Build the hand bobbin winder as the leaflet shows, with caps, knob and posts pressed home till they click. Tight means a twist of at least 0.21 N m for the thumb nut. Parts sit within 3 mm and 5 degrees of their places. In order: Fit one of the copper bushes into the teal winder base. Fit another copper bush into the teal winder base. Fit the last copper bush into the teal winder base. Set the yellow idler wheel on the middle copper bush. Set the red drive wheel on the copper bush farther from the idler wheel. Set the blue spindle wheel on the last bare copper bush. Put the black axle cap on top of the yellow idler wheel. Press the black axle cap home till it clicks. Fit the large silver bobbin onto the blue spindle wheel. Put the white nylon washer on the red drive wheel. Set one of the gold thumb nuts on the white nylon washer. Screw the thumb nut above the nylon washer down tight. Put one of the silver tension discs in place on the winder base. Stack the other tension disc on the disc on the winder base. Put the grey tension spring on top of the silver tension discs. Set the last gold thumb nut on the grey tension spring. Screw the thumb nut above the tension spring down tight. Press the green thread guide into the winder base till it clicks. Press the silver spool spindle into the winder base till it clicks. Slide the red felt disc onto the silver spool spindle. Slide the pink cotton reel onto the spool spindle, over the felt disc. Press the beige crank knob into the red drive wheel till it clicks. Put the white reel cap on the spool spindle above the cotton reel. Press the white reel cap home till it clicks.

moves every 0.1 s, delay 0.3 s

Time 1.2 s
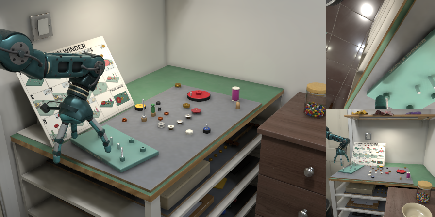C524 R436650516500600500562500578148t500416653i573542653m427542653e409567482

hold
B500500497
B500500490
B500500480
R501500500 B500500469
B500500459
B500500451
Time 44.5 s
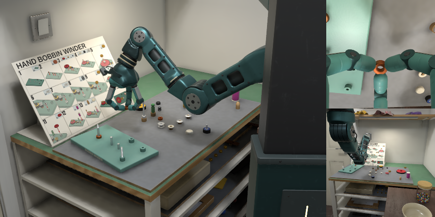C524 R465642560503600502589497546014t500484636i513508636m487507636e524622537

R487514467499484502500i498497498m501498499
R492524478499489501500i498497498m501498499
R496523489499495500500i498497498m501498499
R499512496499498500500i498497498m501498499
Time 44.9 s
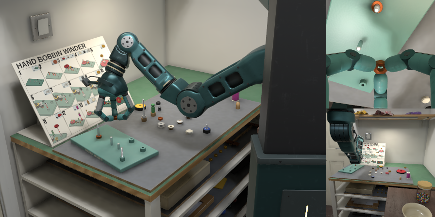C524 R458644543500600501572499570014t500484636i513508636m487507636e520622530

Ri498497498m501498499
Ri498497498m501498499
Ri498497498m501498499
R501501500499501501500i498497498m501498499
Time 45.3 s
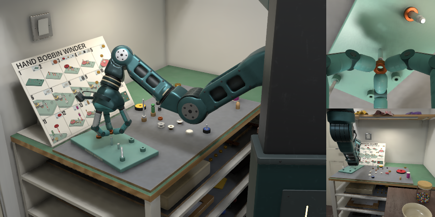C524 R456652539500600500566500575014t500484636i513508636m487507636e521624528

R501504500499500502500i498497498m501498499
R501505501498500502500i498497498m501498499
R501506501i498497498m501498499
R501506501i498497499m501498499
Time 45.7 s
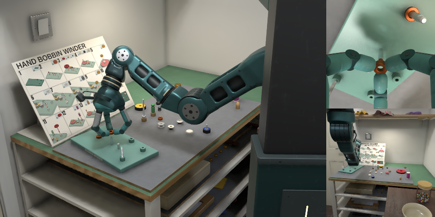C524 R456652539499600499566501575014t500484636i513508636m487507636e522625528

R500505500i498497499m501498499
R500504500i498497499m501498499
R500504499i498496498m501498499
R500505500i498496498m501498499
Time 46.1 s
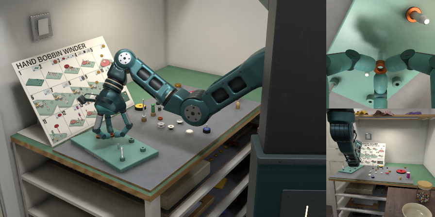C524 R456655539498600498567503575014t500484636i513508636m487507636e523626528

R500505500i498496498m501498499
R501505500t500503499i497496498m501498500
Ri497496498m501498500
Rt500504498i496495497m501497499
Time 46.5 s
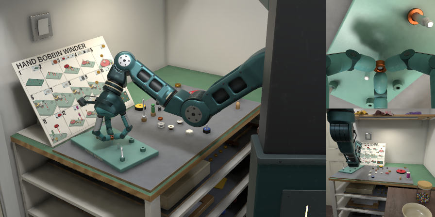C524 R456656539498600498567503575013t500484635i513508636m488507635e524626528

Ri496495497m502497499
Ri496495496m502497499
R501502500i496495496m501497499
R501506500i496495496m501497499
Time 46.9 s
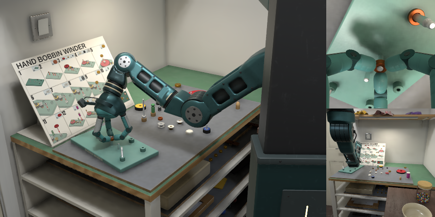C524 R456657539498600498567503575013t500484636i513508636m488507635e524627528

R501509500i496495496m501497499
R501511500i496495497m501497500
R501510500i496495497m501497500
R500508500i496495497m501497500
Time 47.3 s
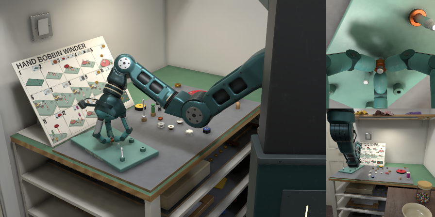C524 R456659539498600498567503575013t500484636i513508636m488507635e525627527

R500506500i496495496m501497499
Ri496495496m500497500
Ri496495496m500498500
Ri496495497m501497500
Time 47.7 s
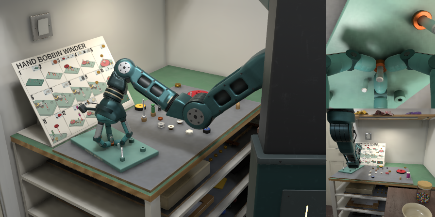C524 R456662539498600498567503575013t500484636i513508636m488507635e525628527

Ri496495497m501497499
R500500500i496495497m501497499
Ri496495497m501497499
Ri496495497m501497500
Ri496495497m501497500
R500500500i496495497m501497500
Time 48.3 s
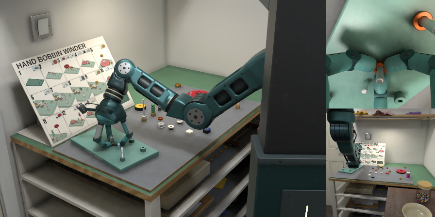C524 R456662539498600498567503575013t500485635i513507635m487507635e525628527

Ri496495497m501497499
Rt500504498i496495497m501496499
Ri496495497m501496499
Ri497496497m501497499
R500501500t500501499i498498499m501499500
R501503500t500499500i500500499m499500500
Ri501501500
Rt500498500i502501500m498501500
Rt500498500m497502501
Rt500496500i504502501m496503501
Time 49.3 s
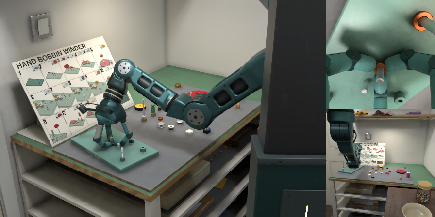C524 R456662539498600498567503575014t500484636i513508635m487507635e525628527

Rt500494500i506503501m494504501
R500502500t500495501i507504502m493504502
Rt500498501i506504502m493504502
Ri505503502
Ri504503502m495503502
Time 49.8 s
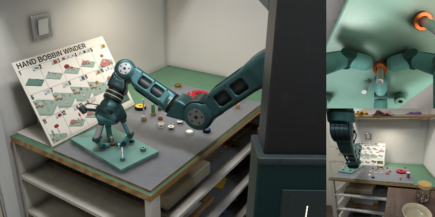C524 R456662539498600498567503575025t500478636i517510635m483510635e525628527

hold
Rm497502502
Ri501500501m500500501
R501502501500500500500t500502499i498499500m501499500
Rt500504498i495497498m504497498
Rt500504498
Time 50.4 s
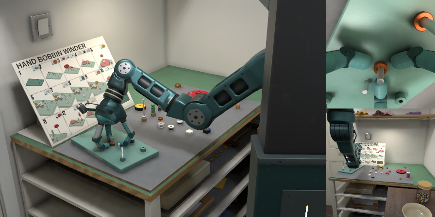C524 R456662539498600498567503575030t500478636i521512636m479512636e525628527

R500502500t500498501i501500501m500500501
Rm499501503
Ri504502503
R500500500i503502503m498501503
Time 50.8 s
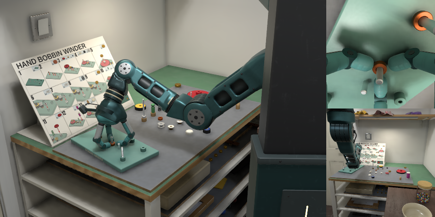C524 R456662539498600498567503575022t500481635i517510634m482510634e526628527

R500495500e500494500
R500487500m497502502e501486499
R500480500m499501500e500480500
R500479500i499500499e500479500
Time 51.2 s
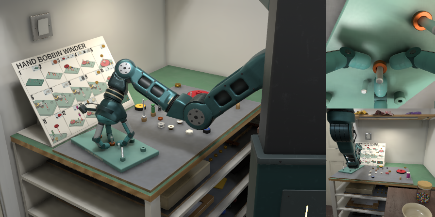C524 R456661539498600498567503575028t500477637i520511637m481511637e525627527

R500483500m501500499e500482500
R500492500e501491499
hold
hold
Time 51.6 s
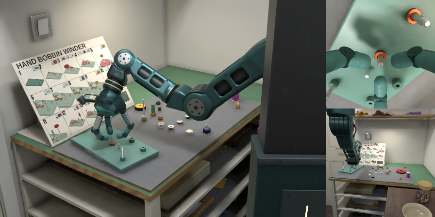C524 R456653539498600498567503575029t500477637i520511637m480512637e525619527

hold
hold
R501486502
R503474507500501500500
R508471520501503500500
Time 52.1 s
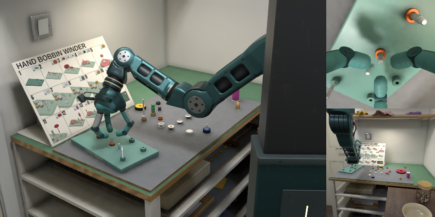C524 R456653539498600498567503575029t500477637i520511637m480511637e526619527

R513475533501504500500
R518485541500505500500
R521495544500506500500
R524501545501507500500
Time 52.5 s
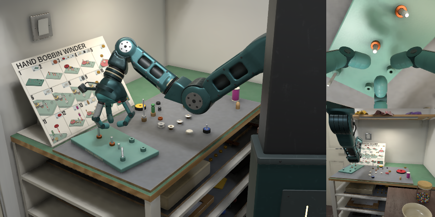C524 R459643545497600499569502573029t500477637i520511637m480511637e525615532

R526501544501506500500
R528501542501506500500
R529500540501506500500
R531501539500506500500
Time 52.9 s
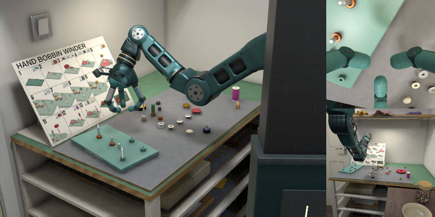C524 R468641564497600500575502566029t500477637i520511637m480511637e530614542

R533502538500506500500
R535506535501506499500
R534512529500504498500
R525520517500502498500
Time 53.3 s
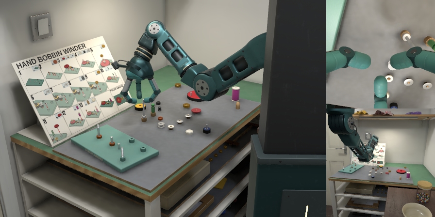C524 R481641582496600500581503559029t500477637i520511637m480511637e538614550

R514523507500500498500
R506516502
R501506500500500499500
hold
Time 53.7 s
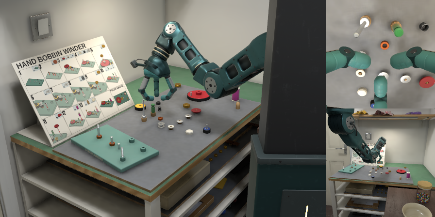C524 R494648592499600500584501555029t500477637i520511637m480511637e545617552

hold
R500500500
R500505500e500505500
R500513500e500513500
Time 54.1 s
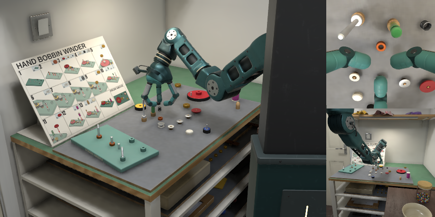C524 R494650592500600500583500555029t500477637i520511637m480511637e545617552

R500520500e500519500
R500521500e500521500
R500517500e500519501
R500509500e500511501
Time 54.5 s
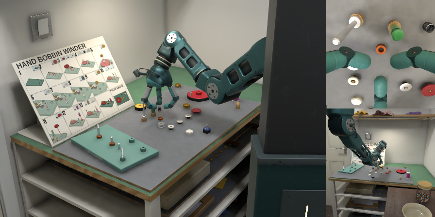C524 R494656592500600500583500555029t500477637i520511637m480511637e545622552

hold
hold
hold
hold
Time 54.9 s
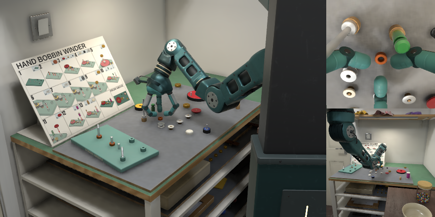C524 R494660592500600500583500555029t500477637i520511637m480511637e545627552

R501509500
R501517500
R501515500
R500508500
hold
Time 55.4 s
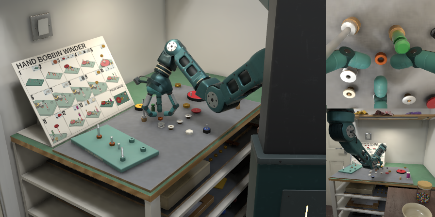C524 R495663592500600500583500555029t500477637i520511637m480511637e545628551

R500501500
hold
Rt500501500
Rt500503500i498499500m502499500
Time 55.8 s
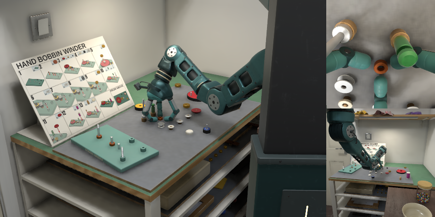C524 R495666592500600500583500555029t500477636i520511636m480511636e546629551

Rt500508500i496498500m504498500
Rt500504500
Rt500504500i496498500m504498500
Rt500503500i496498500m504498500
Ri496498500m504498500
Rt500499500i499500500m501500500
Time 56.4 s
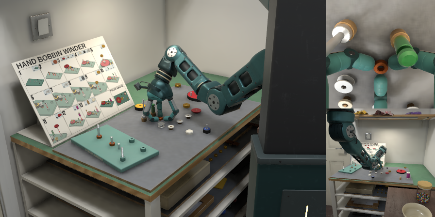C524 R495666592500600500583500555020t500483636i516509636m484509636e546629551

Rt500500499i497498498m502499498
Rt500502497i495497496m504498496
Rm504498497
Rt500504498
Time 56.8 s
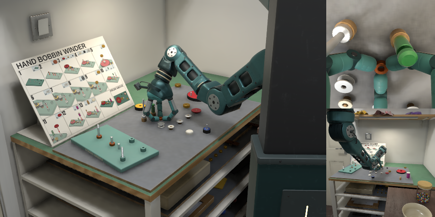C524 R495666592500600500583500555015t500485637i514508637m486508637e546629551

Rt500503499m503498499
Ri496497498
Rt500501500i498498499m502499500
hold
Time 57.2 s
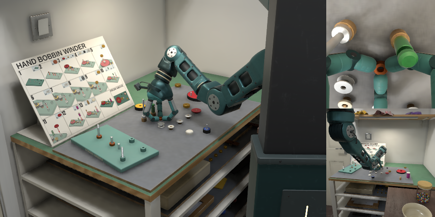C524 R495666592500600500583500555014t500485635i513508635m487507635e546629551

R500497500t500502499i497498499
R499485499
R497471498
R488461495501503500500
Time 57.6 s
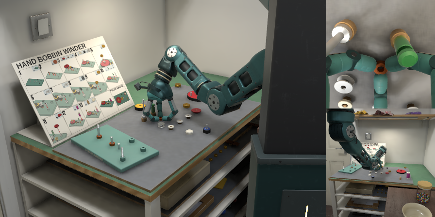C524 R495666592500600500583500555014t500485636i514508636m487508636e546629551

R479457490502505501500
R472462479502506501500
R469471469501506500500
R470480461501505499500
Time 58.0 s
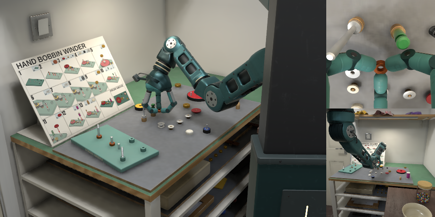C524 R492655591500600501584500554014t500485636i514508636m487508636e543626552

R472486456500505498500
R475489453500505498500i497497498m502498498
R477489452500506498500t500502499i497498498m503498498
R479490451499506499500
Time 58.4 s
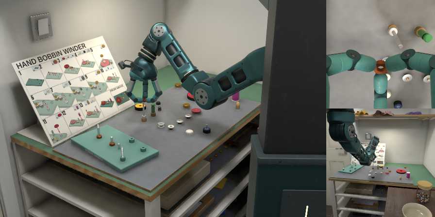C524 R478641577500600504589498546013t500485636i513507636m487507636e531623545

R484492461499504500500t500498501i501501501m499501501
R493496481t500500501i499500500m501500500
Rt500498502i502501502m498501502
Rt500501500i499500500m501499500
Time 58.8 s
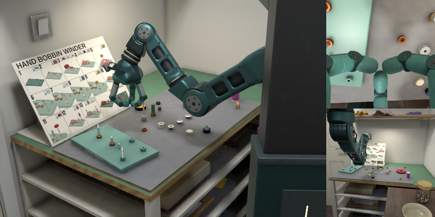C524 R469637556503600503592496538006t500488634i509505634m490506634e524623535

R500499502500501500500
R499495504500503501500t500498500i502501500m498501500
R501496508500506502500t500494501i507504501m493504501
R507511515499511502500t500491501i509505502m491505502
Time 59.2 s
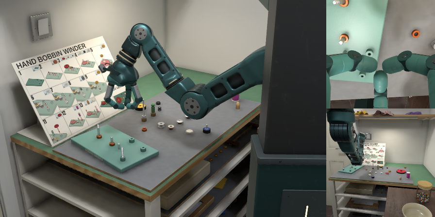C524 R468636554503600503593497537008t500486636i510506635m490506635e524623534

R513526521498514501500
R517532524499516501500
R519533523499516501500i502501500m498501500
R520533521499515500500
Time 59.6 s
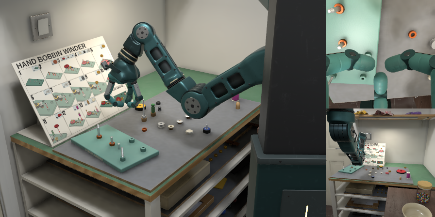C524 R469637557501600502596499528019t500481636i515509636m485509636e526624535

R519531519500514500500
R514529513501510500500
R509523507501505500500
R504512503500502500500
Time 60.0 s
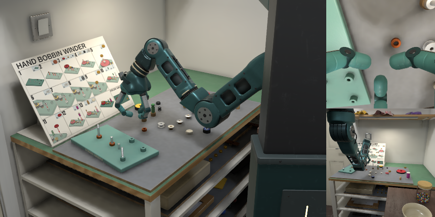C524 R476651567500600499600500505027t500478636i519511637m481511637e536633536

hold
hold
R499508499
R499516499
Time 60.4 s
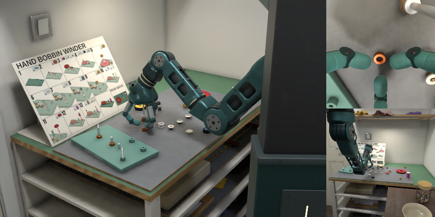C524 R481661571500600500600500495028t500477636i519511636m481511637e542637534

R500514499
R500508499
hold
R500501500
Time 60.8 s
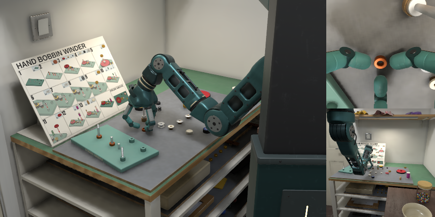C524 R481665571500600499600500495028t500477636i519511636m481511637e543638533

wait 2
Rt500506500i496498500m504498500
hold
Ri496498500m504498500
Rt500504500i496498500m504498500
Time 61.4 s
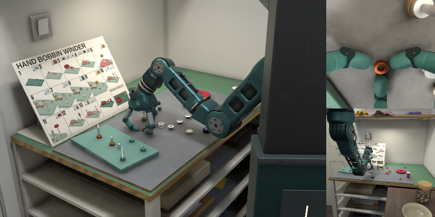C524 R481666570500600500600500495027t500478636i519511636m481511636e543639532

Ri496498500m504498500
Rt500503500i496498500m504498500
Rt500500499i498499499m501499499
Rt500502498i496498497m504498497
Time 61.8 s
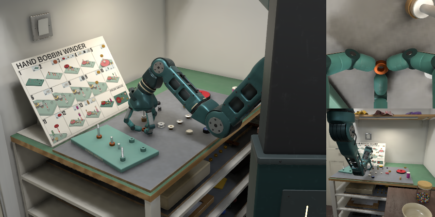C524 R481666571500600500600500495016t500484636i515508636m485508636e543639532

Rt500502497i496497496m504498496
Rt500504498i495497497m505497497
hold
hold
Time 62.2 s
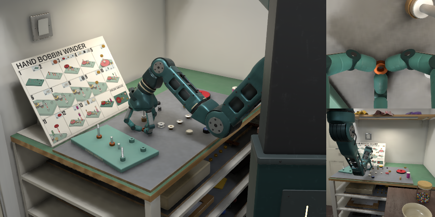C524 R481666571500600500600500495014t500485636i514508636m487508636e543639532

R499488499t500502499i497498498m503498498
R497476496500499500500
R491469487501496500500
R485469477500494500500
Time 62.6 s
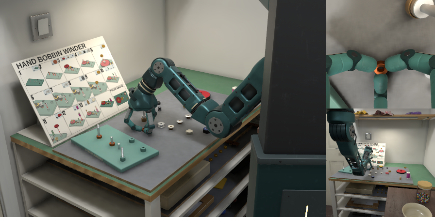C524 R480664570500600499600500495013t500485636i513508636m487507636e543638533

R480478468500491500500
R478490462500489500500
R478495459500489500500
R480497457500489500500
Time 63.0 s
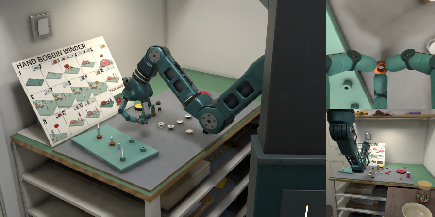C524 R475652561500600500600500504014t500485636i514508636m487507636e536634532

R482498456500489500500
R484499458499490500500
R488505467499492501500
R493511478500494501500
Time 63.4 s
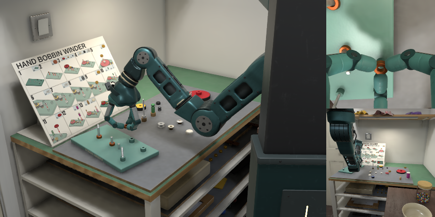C524 R467651545500600501598500519014t500485636i514508636m487507636e531634526

R498509490
R499503497
R500500500499500500500
hold
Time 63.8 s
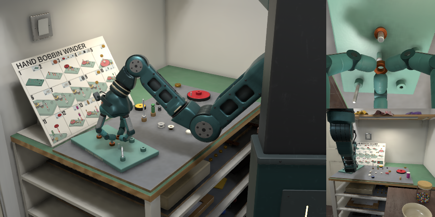C524 R462654532500600501596500529014t500485636i514508636m487507636e530635519

hold
hold
R501502500502500502500i497497498m502498499
R501504500503500504500
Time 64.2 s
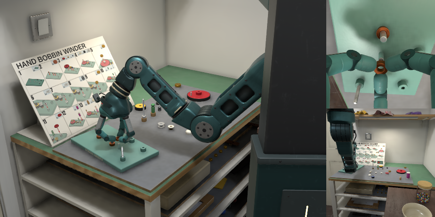C524 R462654532500600500596500529014t500485636i514508636m487507636e530635519

R501506500i497497498m502498499
R500506500i497497498m503498498
R500506500i497497498
R500506500i497497498
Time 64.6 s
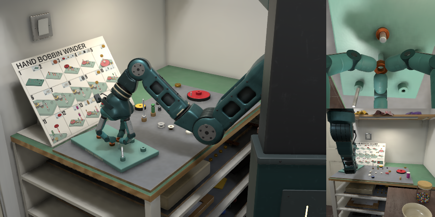C524 R462655532496600503596503530014t500485636i514508636m487508636e531636518

R500505500i497497498
R500505500i497497498
R500505500i497497498
R500505500i497497498
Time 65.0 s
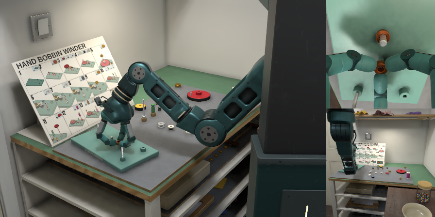C524 R462658532496600502596503529014t500485636i514508636m487508636e533637518

R500505500i497497498
R500505500i497497498
R500505500i497497498
R501505500i497497498
